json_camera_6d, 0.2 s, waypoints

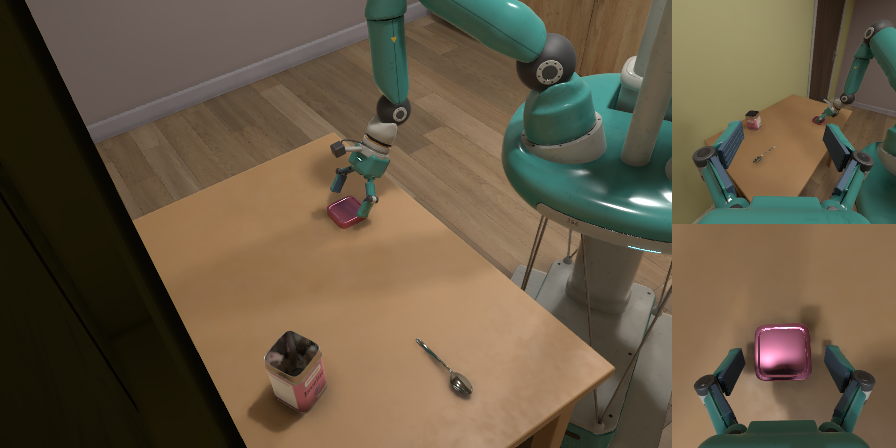R 25 -45 1308, -41 84 36, -53 -54 65, 96. L 439 -75 745, -94 -8 32, 30 -62 72, 96. Camera 890, -10 -72 -68
{"right": {"position": [0.025, -0.045, 1.308], "rotation": [-0.746, -0.074, -0.662, -0.528, -0.541, 0.655], "gripper": 0.096}, "left": {"position": [0.439, -0.075, 0.745], "rotation": [-0.141, -0.779, -0.611, 0.303, -0.622, 0.722], "gripper": 0.096}}

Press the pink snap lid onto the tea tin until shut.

{"right": {"position": [0.024, -0.033, 1.313], "rotation": [-0.746, -0.075, -0.662, -0.528, -0.541, 0.655], "gripper": 0.096}, "left": {"position": [0.439, -0.075, 0.745], "rotation": [-0.141, -0.779, -0.611, 0.303, -0.621, 0.723], "gripper": 0.096}}
